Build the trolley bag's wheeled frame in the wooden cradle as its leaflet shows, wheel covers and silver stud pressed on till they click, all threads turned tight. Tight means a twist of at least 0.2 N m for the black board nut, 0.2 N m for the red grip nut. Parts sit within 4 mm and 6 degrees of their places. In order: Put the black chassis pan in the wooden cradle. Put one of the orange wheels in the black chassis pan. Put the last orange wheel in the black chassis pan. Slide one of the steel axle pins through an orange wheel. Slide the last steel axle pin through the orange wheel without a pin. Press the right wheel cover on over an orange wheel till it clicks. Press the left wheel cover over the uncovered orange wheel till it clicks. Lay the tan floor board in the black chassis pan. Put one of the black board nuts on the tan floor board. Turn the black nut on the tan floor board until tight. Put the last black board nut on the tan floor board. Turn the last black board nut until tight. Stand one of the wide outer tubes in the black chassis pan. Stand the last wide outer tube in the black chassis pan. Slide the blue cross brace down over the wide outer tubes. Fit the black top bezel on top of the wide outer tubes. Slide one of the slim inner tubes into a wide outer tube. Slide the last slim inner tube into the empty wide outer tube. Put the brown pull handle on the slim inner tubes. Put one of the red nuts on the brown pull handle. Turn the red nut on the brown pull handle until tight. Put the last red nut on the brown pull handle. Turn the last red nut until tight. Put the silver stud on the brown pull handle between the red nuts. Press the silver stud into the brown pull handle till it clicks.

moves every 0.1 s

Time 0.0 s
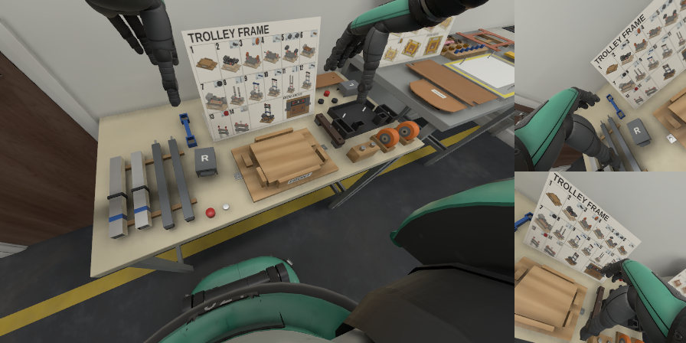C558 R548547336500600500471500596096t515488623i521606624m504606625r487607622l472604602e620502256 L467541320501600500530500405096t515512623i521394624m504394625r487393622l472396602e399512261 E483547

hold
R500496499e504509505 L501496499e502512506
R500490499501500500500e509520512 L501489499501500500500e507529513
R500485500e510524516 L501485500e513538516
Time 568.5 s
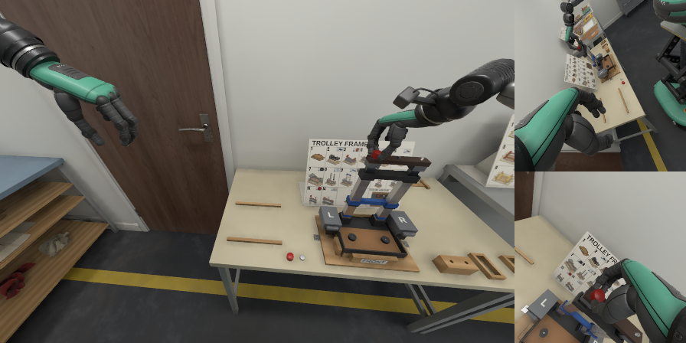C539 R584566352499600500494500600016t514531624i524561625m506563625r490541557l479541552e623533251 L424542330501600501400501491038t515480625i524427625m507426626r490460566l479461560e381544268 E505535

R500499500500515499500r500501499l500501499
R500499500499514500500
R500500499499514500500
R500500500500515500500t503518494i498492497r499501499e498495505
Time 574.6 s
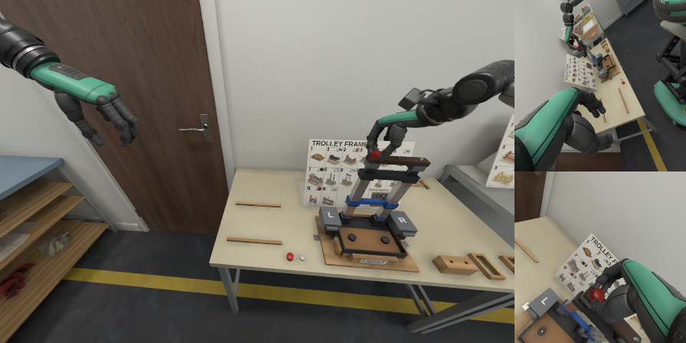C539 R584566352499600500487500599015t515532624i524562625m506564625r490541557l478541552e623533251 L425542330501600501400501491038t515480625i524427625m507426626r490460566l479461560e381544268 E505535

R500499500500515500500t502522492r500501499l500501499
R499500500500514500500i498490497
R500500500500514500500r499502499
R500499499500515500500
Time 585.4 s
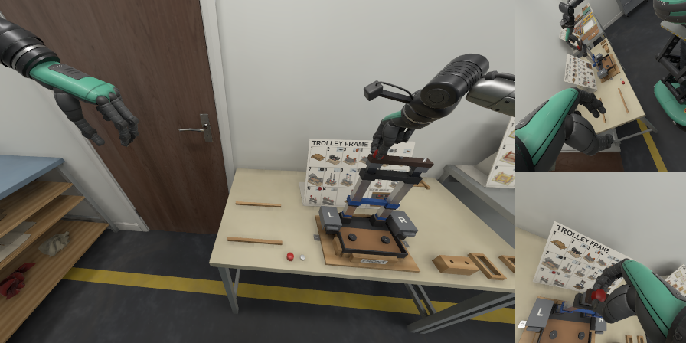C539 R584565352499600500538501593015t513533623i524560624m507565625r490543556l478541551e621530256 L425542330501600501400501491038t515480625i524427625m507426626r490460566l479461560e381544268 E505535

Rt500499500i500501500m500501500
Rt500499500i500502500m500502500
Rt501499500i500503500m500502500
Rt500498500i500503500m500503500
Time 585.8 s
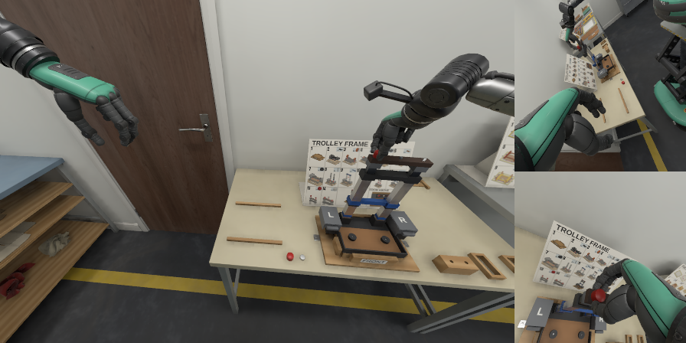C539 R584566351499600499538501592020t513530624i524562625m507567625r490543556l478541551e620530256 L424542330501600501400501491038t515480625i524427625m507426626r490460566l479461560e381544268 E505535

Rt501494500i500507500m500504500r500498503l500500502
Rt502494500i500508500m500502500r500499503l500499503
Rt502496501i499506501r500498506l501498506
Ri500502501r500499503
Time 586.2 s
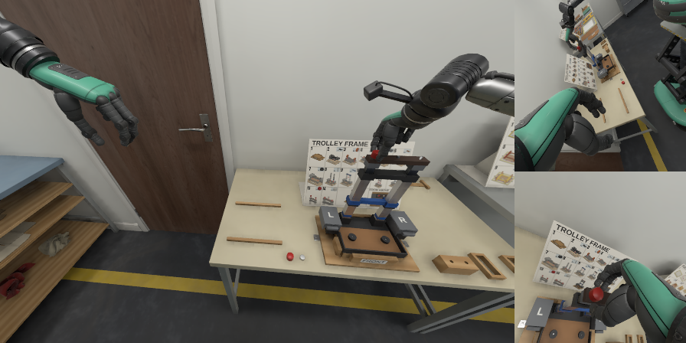C539 R584566351499600499538501592032t514524624i524571625m507570625r490542560l478540554e620530256 L424542330501600501400501491038t515480625i524427625m507426626r490460566l479461560e381544268 E505535

R499500500500489500500i500499500l500500503e504498494
R499500499500469500500r500500502l500500502
R501500499500454500500i500499500
R502500499500449500500r500500502
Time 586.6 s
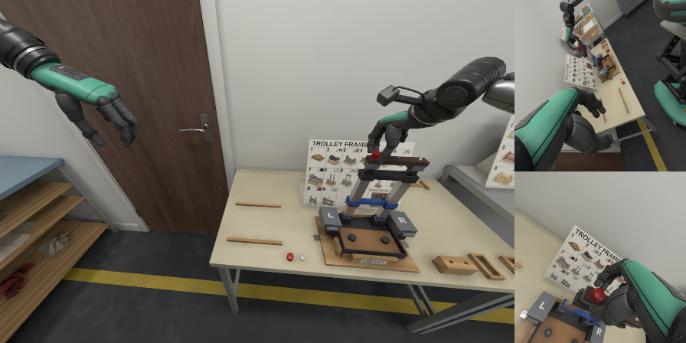C539 R584566351500600498504502600031t515523625i524570625m507570625r490541563l478539558e623532253 L425542330501600501400501491038t515480625i524427625m507426626r490460566l479461560e381544268 E505535

R502499500501459501500r500500502l500500501
R501499501502477501500r500500502
hold
Rr500499501
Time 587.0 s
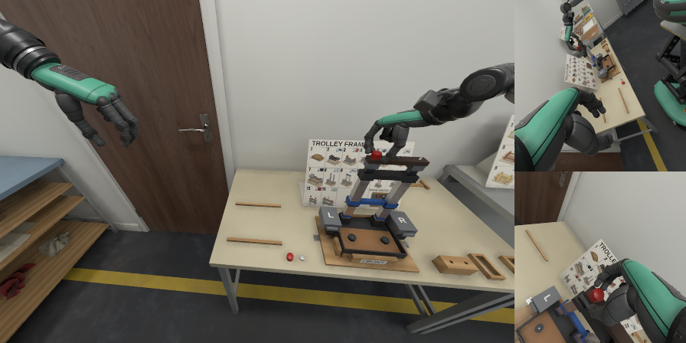C539 R584566352499600500466500594031t515523625i524570625m507570625r490541565l478539559e623533251 L424542330501600501400501491038t515480625i524427625m507426626r490460566l479461560e381544268 E505535

hold
hold
hold
Rt500506500i500495500m500495501
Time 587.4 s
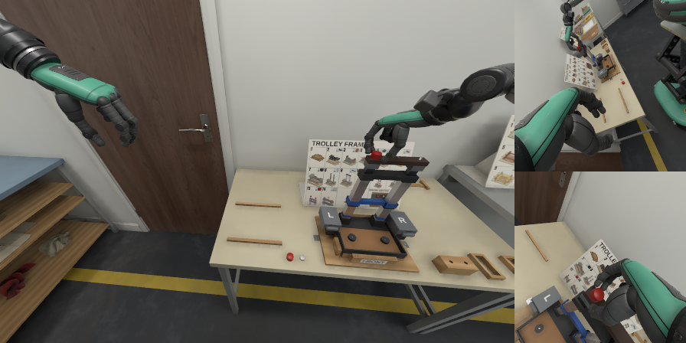C539 R584566352499600500467500594031t515524625i524569625m507570625r490540566l478539559e623533251 L424542330501600501400501491038t515480625i524427625m507426626r490460566l479461560e381544268 E505535

Rm500490501
Rt500506500i500495500m500495500
Rt500505500i500495500m500495499
Rt500502499i500499500
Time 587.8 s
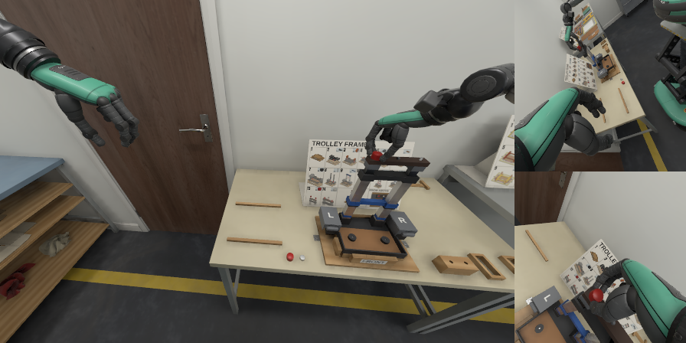C539 R584566352499600500467500594020t515529625i524563626m507563626r490540566l478539559e623533251 L425542330501600501400501491038t515480625i524427625m507426626r490460566l479461560e381544268 E505535

Rt501513496i499495498m499491497r500500499l501500499
Rt503524491i498489496m499487494r500500497l501500497
Rt503528488i498487495m499486493
Rt503527490r500500497l501500497
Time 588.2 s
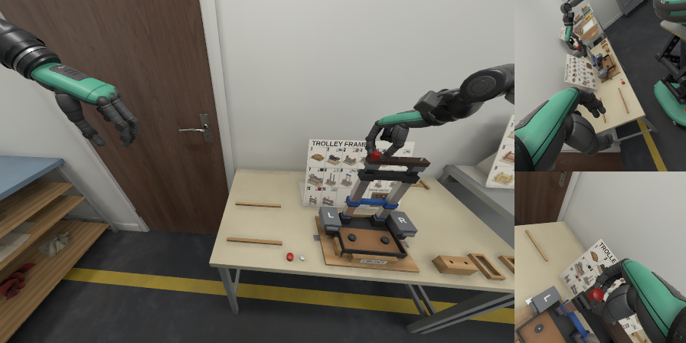C539 R584566352499600500467500594016t515531624i524562625m506562625r490540563l479539556e623533251 L425542330501600501400501491038t515480625i524427625m507426626r490460566l479461560e381544268 E505535

Rt503527490m499485494r500500497
R500499499499503500500t502524491i498489496m499486494l500500498
R500499499499509500500t502519493i498492497m499489495r500500497l500500498
R500499499499513500500t502518494i498493498m500489496l500500498
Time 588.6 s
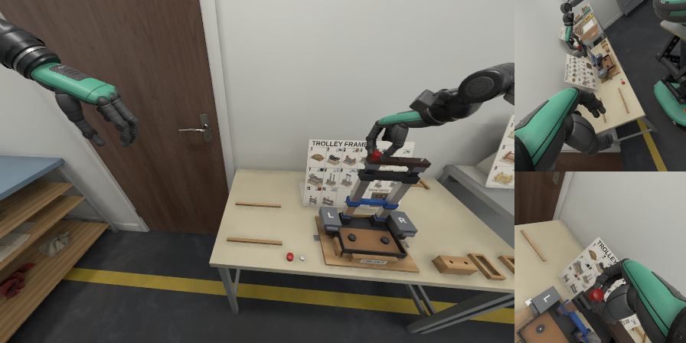C539 R584566351499600499474500597016t514531624i524562625m506562625r490540559l479540554e623533251 L425542330501600501400501491038t515480625i524427625m507426626r490460566l479461560e381544268 E505535

R500499499500515500500t502517494m500490496r500501497l500501498
R500499500500515500500t503517495l500501498
R500500500500515500500
R500500500499515500500t505519494i499491497m499488495r499501499l500501499e499495503
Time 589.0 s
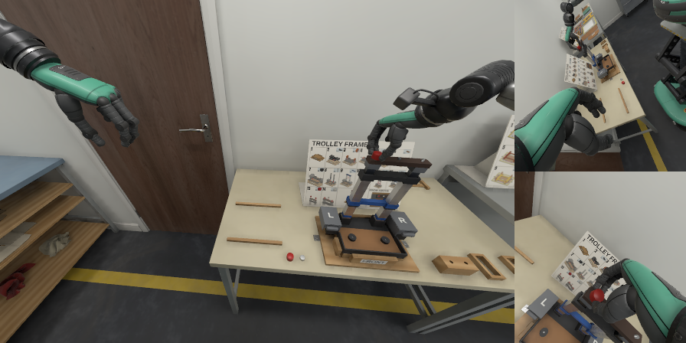C539 R584566352499600500494500600016t511531624i523562625m507562626r490541557l479541552e623533251 L425542330501600501400501491038t515480625i524427625m507426626r490460566l479461560e381544268 E505535

R500500499499515500500t506522493i499491497
R500500499500515500500t508523492i498490497m499487494r500502499
R500499499500515500500t509522492
R500499500499515499500t509521493i498491497
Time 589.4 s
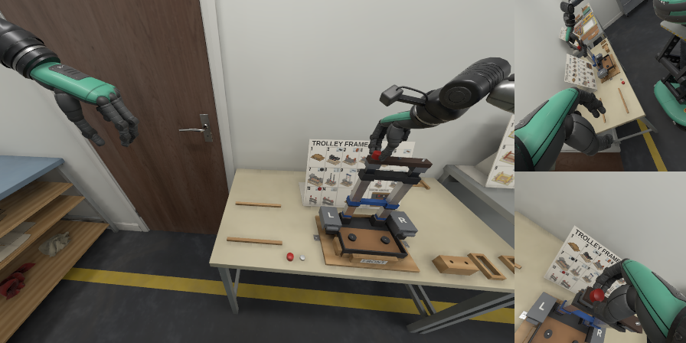C539 R584566351499600500515501599015t510532624i524561625m506562626r490542556l478541551e623531252 L424542330501600501400501491038t515480625i524427625m507426626r490460566l479461560e381544268 E505535

R500500500499515499500t510520493
R500500499500515500500
R500499499500515500500t512520494m499488495
R500499499500512500500
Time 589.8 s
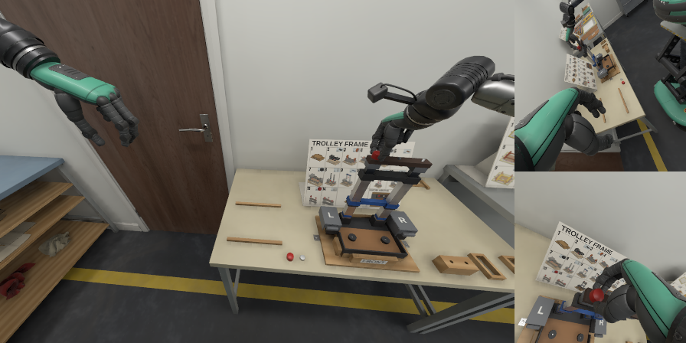C539 R584566351499600499534501594014t509532624i524561625m506562625r490543556l478541551e621531255 L425542330501600501400501491038t515480625i524427625m507426626r490460566l479461560e381544268 E505535

R499499499499507500500
Rt513518494
hold
R500499500t513516494i497491497m501491496
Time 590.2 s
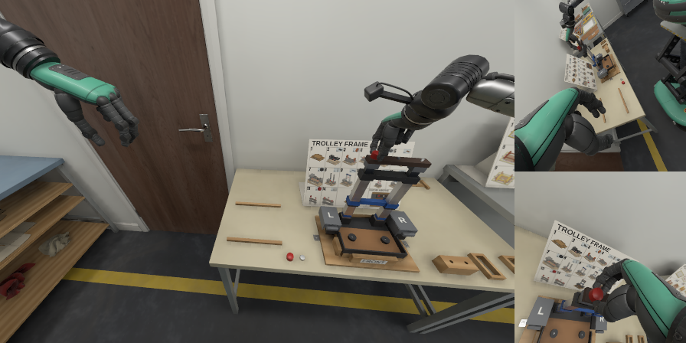C539 R584566351499600499537501593013t511533624i525563625m505560625r490543556l478541551e621530256 L424542330501600501400501491038t515480625i524427625m507426626r490460566l479461560e381544268 E505535

Rt510512496i498493498m501494497
Rt503504499i499498499m500498499
Rt499500500i500499500m499501500
Rt499499500i500501500m499502500
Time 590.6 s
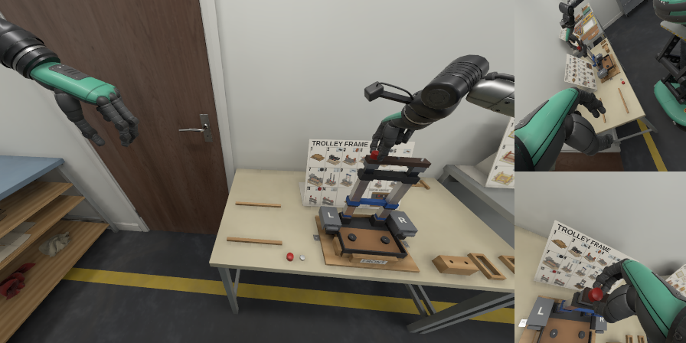C539 R584566351499600499537502593016t510531624i525564625m505561625r490543556l478541551e621530256 L424542330501600501400501491038t515480625i524427625m507426626r490460566l479461560e381544268 E505535

Rt500499500i500501500m499502500
Rt501498500i500502500m500503500
Rt502494500i500505500m500507500r500499501l500499501
Rt503493500i499507500m501508500r500497503l501498503
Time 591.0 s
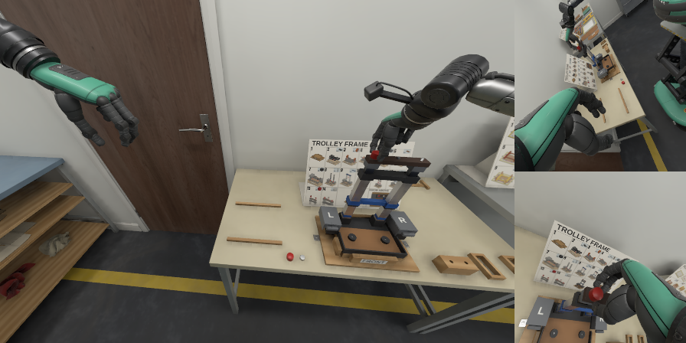C539 R584566351499600499538502593025t511527624i525568625m505567625r490542557l478541552e620530256 L425542330501600501400501491038t515480625i524427625m507426626r490460566l479461560e381544268 E505535

Rt503495500i499505500m501505500r500498506l500498505
Rt503498501i499501500
R500500500500497500500i500498500r500500503l500500502
R500500499500480500500i500498500r500500502l501500502
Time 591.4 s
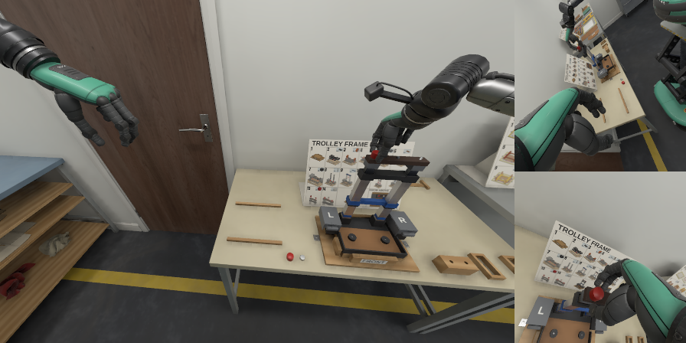C539 R584566351499600499534502594032t514524625i524570625m506570625r490540562l478539556e621530256 L425542330501600501400501491038t515480625i524427625m507426626r490460566l479461560e381544268 E505535

R500500499500461500500r500500502e509504484
R501500499501450500500r500500502l500500502
R502500500501451500500r500500502l500500502
R501499500501468501500
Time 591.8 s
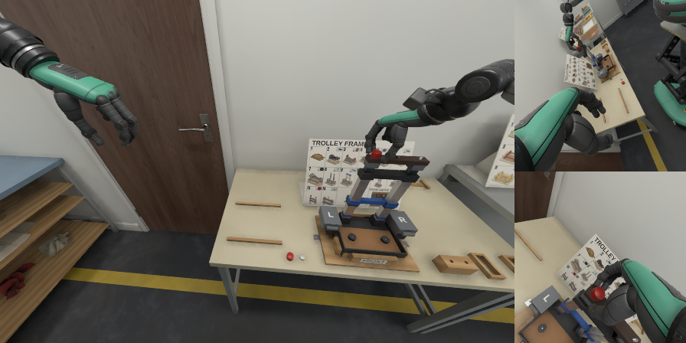C539 R584566351500600499472501596031t515524625i524570625m506570625r490540565l479539559e623532252 L424542330501600501400501491038t515480625i524427625m507426626r490460566l479461560e381544268 E505535

R500499501501486501500r500500501
hold
hold
hold
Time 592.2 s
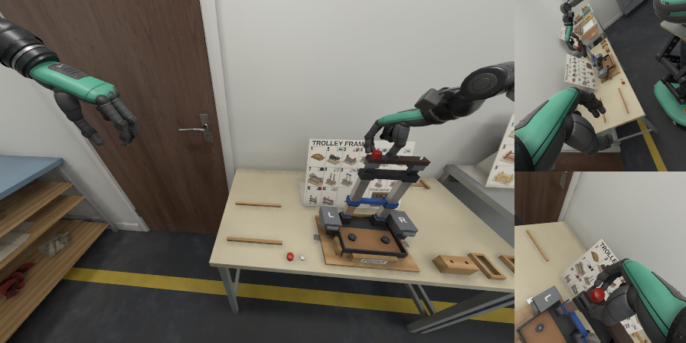C539 R584566351499600499466500594031t515524625i524570625m506570625r490540566l479539559e623533251 L424542330501600501400501491038t515480625i524427625m507426626r490460566l479461560e381544268 E505535

R501500499t500506500i500495500m500495500
Ri500490500m500490500
Rt500506500i500495500m500495500
Rt500505500i500495500m500495500
